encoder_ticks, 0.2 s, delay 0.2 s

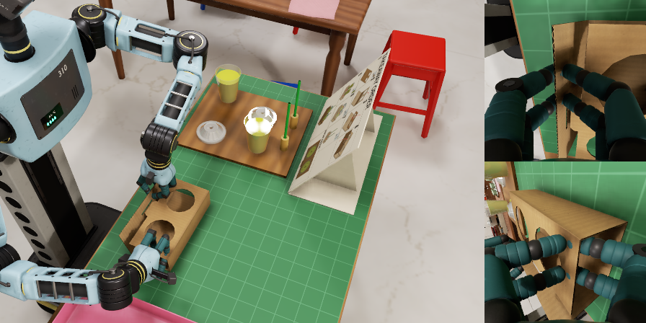R joints 16 33 -11 94 -90 88 -74, 459 -154 54, 0 83 -56, 3 -56 -83, 0, tips 19 -6 107, 19 10 110, -19 9 110, -19 -8 108. L joints 82 16 -92 99 -89 89 81, 366 -11 70, -17 1 -99, 98 -3 -17, 0, tips 19 4 128, 19 -8 130, -19 -8 130, -19 4 128. Torso joints 658. Base. Camera 853 -655 1125, -23 60 -77, 93 38 2
2233,2426,1919,3118,1024,3050,1208,0,19,-6,107,19,10,110,-19,9,110,-19,-8,108,2977,2235,1004,3173,1038,3058,2966,0,19,4,128,19,-8,130,-19,-8,130,-19,4,128,658,0,0,2048

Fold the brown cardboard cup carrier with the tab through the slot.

2241,2423,1910,3113,1016,3053,1214,0,19,-4,109,19,-4,94,-19,-4,94,-19,-3,108,2977,2220,1006,3114,1043,3062,2920,0,19,-11,119,19,22,110,-19,21,111,-19,-20,112,657,0,0,2048
